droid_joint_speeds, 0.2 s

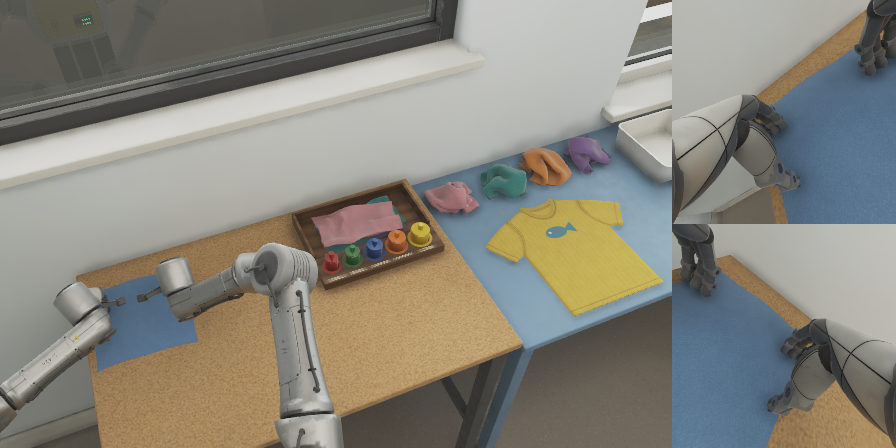R joints 105 37 -122 90 69 -39 91, 772 -87 20, -6 0 -100, 100 1 -6, 75, tips 11 5 134, 25 96 135, 6 96 135, -11 97 131. L joints 70 36 -64 86 47 -76 65, 778 97 19, -7 0 -100, -100 -1 7, 75, tips 11 -5 134, 25 -96 135, 6 -96 135, -12 -97 132. Torso joints 561. Base. Camera -284 -140 1338, 64 -24 -73, -37 -93 -2

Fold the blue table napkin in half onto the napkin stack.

[0.00, 0.01, 0.00, 0.04, -0.04, -0.01, 0.04, 0.28, 0.000, 0.000, 0.000, 0.000, 0.000, 0.000, 0.000, 0.000, 0.000, 0.000, 0.000, 0.000, -0.02, 0.01, 0.00, 0.05, -0.02, -0.02, 0.03, 0.28, 0.000, 0.000, 0.000, 0.000, 0.000, 0.000, 0.000, 0.000, 0.000, 0.000, 0.000, 0.000, 0.000, 0.000, 0.000, 0.00]
